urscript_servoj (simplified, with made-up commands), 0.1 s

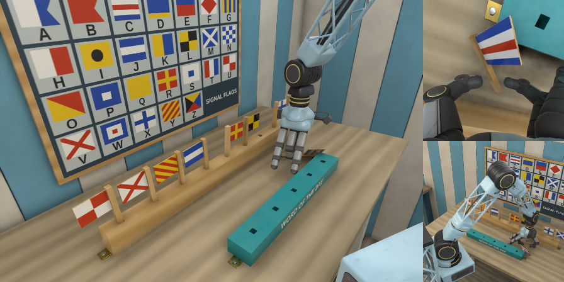R joints 19 34 17 116 -17 32 -121, 637 -59 17, 0 1 -100, -64 77 1, 40, tips 0 -33 158, 30 125 157, 0 30 160, -30 125 156. Torso joints 506. Base. Camera 8 474 476, 83 -31 -46, -37 -93 -4
servoj([0.3397, 0.5930, 0.2888, 2.0310, -0.2937, 0.5582, -2.1152])
rq_move(188)
set_thumb([0.000, -0.033, 0.158])
set_index([0.030, 0.125, 0.157])
set_middle([0.000, 0.030, 0.160])
set_ring([-0.030, 0.125, 0.156])
set_torso([0.506])
set_base([0.000, 0.000, 0.0000])

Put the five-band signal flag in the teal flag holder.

servoj([0.3372, 0.6047, 0.2839, 2.0279, -0.2997, 0.5482, -2.1121])
rq_move(189)
set_thumb([0.000, -0.033, 0.157])
set_middle([0.000, 0.031, 0.160])
set_ring([-0.030, 0.126, 0.157])
set_base([0.000, 0.000, -0.0001])
